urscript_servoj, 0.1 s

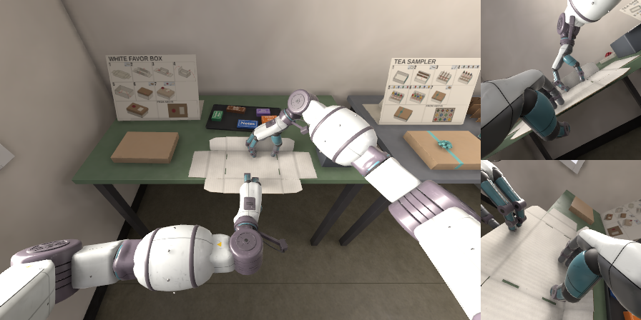R joints 80 29 -50 75 84 -77 -57, 802 -97 802, 0 0 -100, 5 100 0, 57, tips 21 19 153, 30 97 155, 6 97 154. L joints 65 31 -86 120 -38 -86 87, 617 -38 782, 65 0 -76, -76 1 -65, 43, tips 21 -26 153, 30 -90 154, 6 -90 154. Torso joints 430. Base. Head 0 47. Camera 216 0 1384, 68 0 -73, 0 -100 0
servoj([1.3964, 0.5043, -0.8648, 1.3034, 1.4699, -1.3438, -1.0004]) # right
rq_move(132) # right
set_thumb([0.021, 0.019, 0.153]) # right
set_index([0.030, 0.097, 0.155]) # right
set_middle([0.006, 0.097, 0.154]) # right
servoj([1.1419, 0.5355, -1.4986, 2.0896, -0.6553, -1.5093, 1.5238]) # left
rq_move(163) # left
set_thumb([0.021, -0.026, 0.153]) # left
set_index([0.030, -0.090, 0.154]) # left
set_middle([0.006, -0.090, 0.154]) # left
set_torso([0.430])
set_base([0.000, 0.000, 0.0000])
set_head([0.0003, 0.8190])

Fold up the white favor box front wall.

servoj([1.3891, 0.5006, -0.8683, 1.2930, 1.4644, -1.3341, -1.0101]) # right
set_thumb([0.020, 0.019, 0.153]) # right
set_index([0.030, 0.098, 0.155]) # right
servoj([1.1520, 0.5342, -1.4956, 2.0771, -0.6427, -1.4991, 1.5277]) # left
set_thumb([0.021, -0.027, 0.153]) # left
set_index([0.030, -0.089, 0.155]) # left
